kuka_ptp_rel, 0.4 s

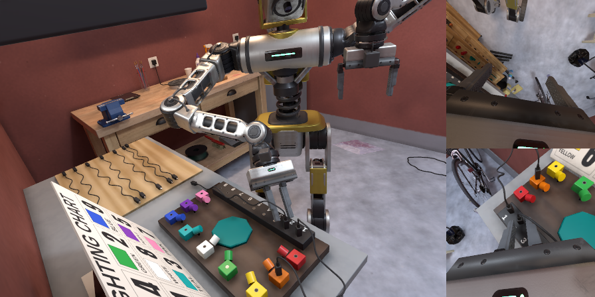R joints 69 24 -90 95 -148 57 62, 552 4 73, 64 29 -71, 41 -91 -1, 22. L joints -12 128 34 140 -53 73 -120, 262 219 260, 0 0 -100, 0 100 0, 110. Torso joints 465. Base. Camera 1038 44 524, -84 -27 -47, -23 96 -15

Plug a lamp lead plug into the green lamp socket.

R: PTP_REL {A1 8.69, A2 4.86, A3 1.59, A4 10.22, A5 12.76, A6 9.33, A7 -4.42}
